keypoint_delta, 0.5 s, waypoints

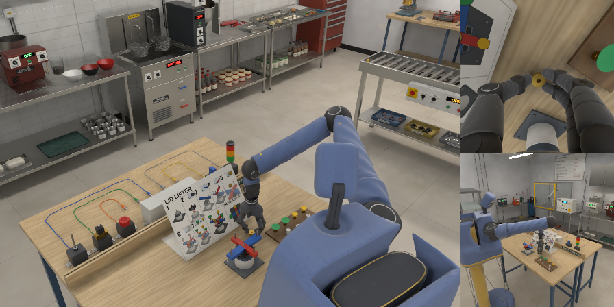R 92 1343 1433, 2 100 -1, 94 -2 -35, 17, tips 0 -21 176, 15 18 178, -15 20 178. Base. Camera 1372, 0 53 85, 100 1 0

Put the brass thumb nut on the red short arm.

R514436441469488529443495564t500508497i500493498m500494498 B500500500
